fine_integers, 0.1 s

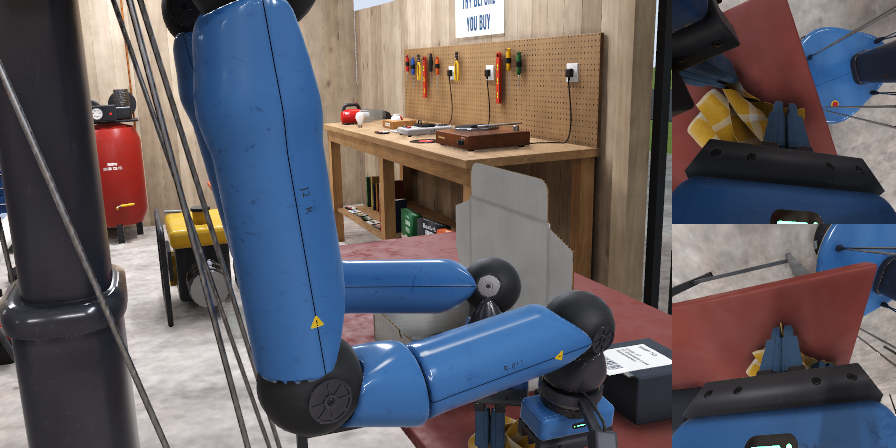R 419 -126 14, 0 15 -99, -100 -1 0, 4. L 369 -50 19, -14 -26 -96, -85 52 -1, 7. Base. Camera -18 -798 527, 25 94 -22, 96 -26 -5
41899,-12635,1398,-21518,21334,1624,410,36878,-5016,1853,14096,-25093,2239,650,0,0,0

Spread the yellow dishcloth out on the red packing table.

41874,-12646,1069,-21517,21347,1679,509,36776,-4835,1320,13985,-25091,2094,441,3,8,0
